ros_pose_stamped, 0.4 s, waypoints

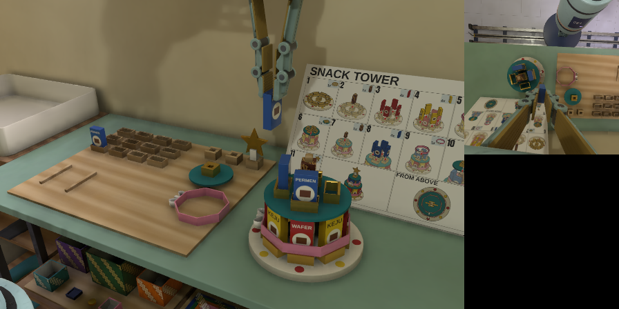R 557 -263 303, 1 2 -100, 10 99 2, 17. Camera -140 -580 551, 77 45 -45, 49 -87 -4
pose: {position: {x: 0.5574, y: -0.2634, z: 0.3025}, orientation: {x: 0.049, y: 0.999, z: 0.011, w: 0.004}}
gripper: {position: 0.0168}

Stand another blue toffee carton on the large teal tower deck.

pose: {position: {x: 0.5377, y: -0.3725, z: 0.3000}, orientation: {x: -0.107, y: 0.994, z: 0.002, w: 0.002}}
gripper: {position: 0.0128}
